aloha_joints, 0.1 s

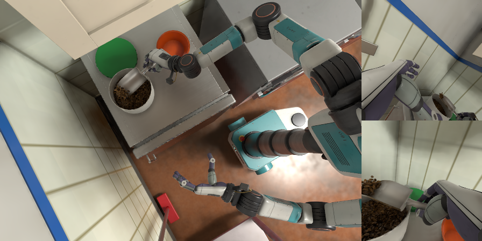R joints -19 53 6 97 -6 -53 111, 423 -608 132, 51 -13 -85, 21 -94 27, 6, tips 14 37 121, 23 60 122, 5 57 121, -8 28 64, -17 31 56. L joints 19 9 -40 109 33 -35 65, 470 -168 317, 0 -96 -26, -99 3 -13, 93, tips 20 20 118, 24 -117 111, 5 -107 122, -13 -105 120, -28 -102 98. Torso joints 590. Camera 478 -232 1207, -6 -10 -99, -87 50 0
[0.340, 0.163, -0.693, 1.903, 0.569, -0.610, 1.132, 1.00, 0.020, 0.020, 0.118, 0.024, -0.117, 0.111, 0.005, -0.107, 0.122, -0.013, -0.105, 0.120, -0.028, -0.102, 0.098, -0.338, 0.923, 0.112, 1.688, -0.110, -0.926, 1.941, 0.07, 0.014, 0.037, 0.121, 0.023, 0.060, 0.122, 0.005, 0.057, 0.121, -0.008, 0.028, 0.064, -0.017, 0.031, 0.056, 0.590]

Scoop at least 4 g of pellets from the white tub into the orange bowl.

[0.339, 0.163, -0.692, 1.903, 0.569, -0.610, 1.132, 1.00, 0.020, 0.020, 0.118, 0.024, -0.118, 0.111, 0.005, -0.107, 0.121, -0.013, -0.105, 0.121, -0.028, -0.102, 0.098, -0.374, 0.839, 0.180, 1.694, -0.212, -0.829, 2.032, 0.00, 0.018, 0.060, 0.110, 0.021, 0.046, 0.117, 0.006, 0.049, 0.118, -0.008, 0.029, 0.064, -0.016, 0.031, 0.057, 0.590]
